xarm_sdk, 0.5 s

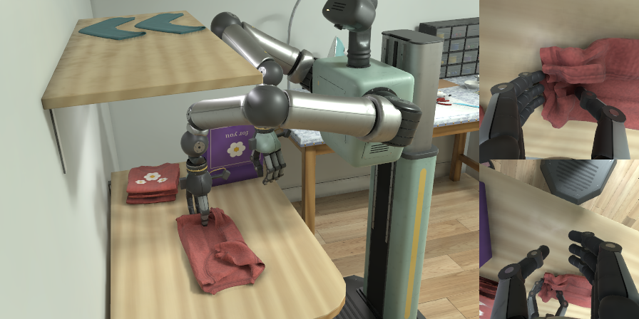R 332 -26 98, 0 0 -100, -41 91 -1, 30, tips 0 -25 145, 23 23 147, 0 23 146, -23 22 147. L 545 11 19, 0 -2 -100, -5 100 -2, 48, tips 0 34 145, 23 -30 147, 0 -31 147, -23 -31 147. Base. Camera 708 1235 750, -21 -89 -41, -97 25 -5
right.set_servo_cartesian([332.2, -26.4, 98.2, -179.6, 0.1, -155.7])
right.set_gripper_position(205)
right.move_thumb(0.0, -24.9, 145.0)
right.move_index(23.0, 23.2, 146.6)
right.move_middle(0.0, 23.2, 146.4)
right.move_ring(-23.0, 22.2, 147.0)
left.set_servo_cartesian([544.6, 10.7, 19.4, -179.1, -0.1, -177.3])
left.set_gripper_position(321)
left.move_thumb(0.0, 33.9, 145.2)
left.move_index(23.0, -30.4, 146.8)
left.move_middle(0.0, -31.4, 146.9)
left.move_ring(-23.0, -30.9, 146.8)
base.move(0.0, 0.0, 0.0)

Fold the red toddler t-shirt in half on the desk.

right.set_servo_cartesian([332.5, -26.6, 98.2, -179.7, 0.1, -155.7])
right.set_gripper_position(207)
right.move_thumb(0.0, -24.8, 145.1)
right.move_index(23.0, 23.3, 146.5)
right.move_middle(0.0, 23.7, 146.5)
right.move_ring(-23.0, 21.7, 146.5)
left.set_servo_cartesian([544.2, 10.6, 16.7, -178.8, -0.2, -177.4])
left.set_gripper_position(214)
left.move_thumb(0.0, 27.1, 145.2)
left.move_index(23.0, -21.6, 146.8)
left.move_middle(0.0, -22.3, 146.7)
left.move_ring(-23.0, -22.0, 146.8)
